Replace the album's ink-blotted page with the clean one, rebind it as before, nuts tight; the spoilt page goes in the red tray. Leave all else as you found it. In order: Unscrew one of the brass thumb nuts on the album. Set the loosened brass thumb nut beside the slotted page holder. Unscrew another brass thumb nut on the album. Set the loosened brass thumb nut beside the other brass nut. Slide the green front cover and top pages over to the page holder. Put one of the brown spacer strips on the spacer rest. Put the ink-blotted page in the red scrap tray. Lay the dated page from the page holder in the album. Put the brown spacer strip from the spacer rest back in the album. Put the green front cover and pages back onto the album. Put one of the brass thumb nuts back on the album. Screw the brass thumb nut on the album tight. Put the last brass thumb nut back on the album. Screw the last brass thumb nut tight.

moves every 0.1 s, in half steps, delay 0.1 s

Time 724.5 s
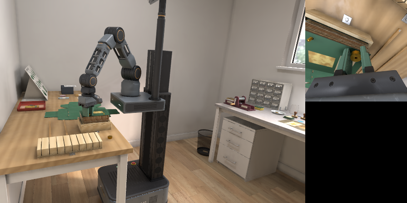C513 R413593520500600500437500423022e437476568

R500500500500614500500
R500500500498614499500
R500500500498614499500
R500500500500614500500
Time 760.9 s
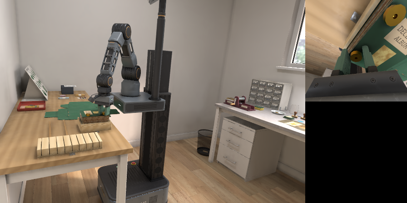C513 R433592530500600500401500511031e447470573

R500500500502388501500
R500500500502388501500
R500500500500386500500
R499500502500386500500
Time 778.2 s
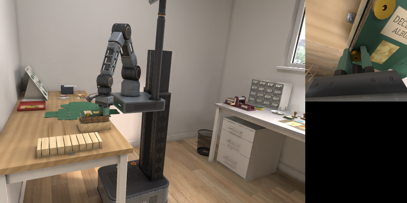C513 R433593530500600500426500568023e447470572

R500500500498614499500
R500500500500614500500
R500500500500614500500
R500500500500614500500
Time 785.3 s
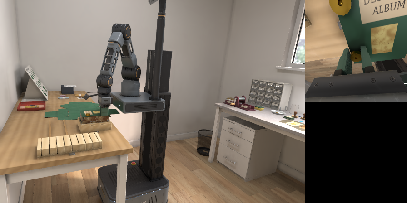C513 R433593530500600501476499597023e447470572

R500500500498612499500
R500500500498614499500
R500500500498614499500
R500500500498614499500
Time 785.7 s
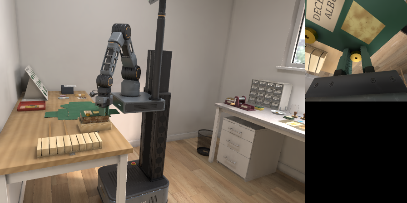C513 R433593530500600501555499584023e447470572

R502500501498614499500
R500500500500614500500
R502500501500608500500
R500500500500570500500
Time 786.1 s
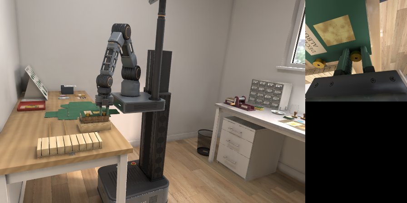C513 R433593530500600501598500518024e447470572

R500500500500528500500
hold
hold
R500500500500500500516
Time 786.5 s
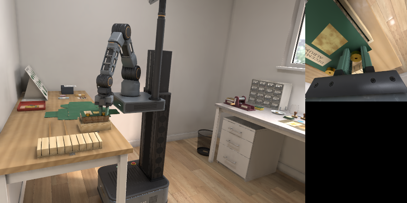C513 R433593530500600500600500497023e447470572

hold
hold
hold
hold
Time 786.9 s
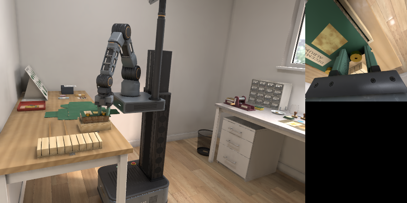C513 R433593530500600500600500497039e447470572

hold
R500496500
R502472501500496500500
R500448503500490500536
R503434510500480500500
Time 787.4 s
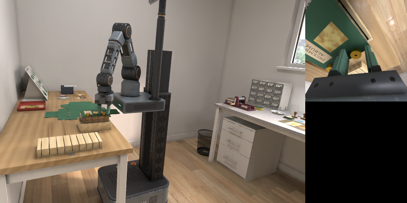C513 R433587530500600500600500500039e448468577

R505434516500470500500
R512442528500458500500
R517452542500450500500
R518454547500444500500
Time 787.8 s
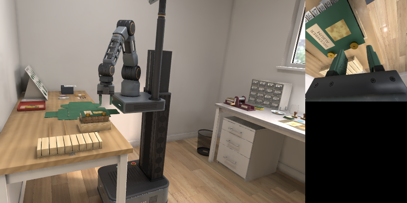C513 R435575536500600500596500529055e453461590

R519454548500440500500
R517458545502446501500
R513466537502456501500
R510476524501468498500
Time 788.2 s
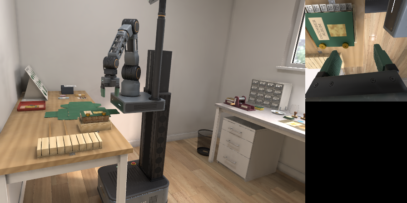C513 R438566545499600500578501563075e458458604

R505486516501480498500
R503494510500490500500
hold
hold
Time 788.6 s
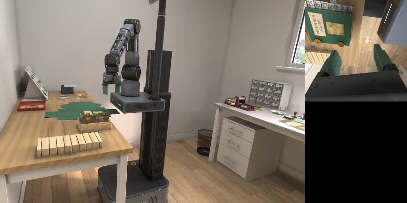C513 R439564548500600500571500570075e459457608

hold
hold
hold
hold
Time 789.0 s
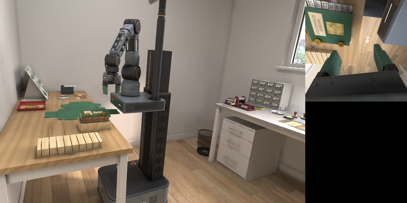C513 R439564547500600500571500570075e459457608

hold
hold
hold
hold
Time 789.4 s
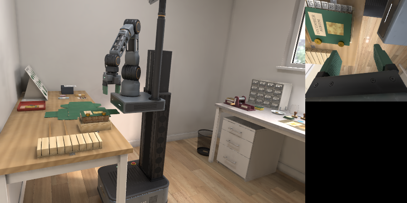C513 R439564547500600500571500570075e459457608

done
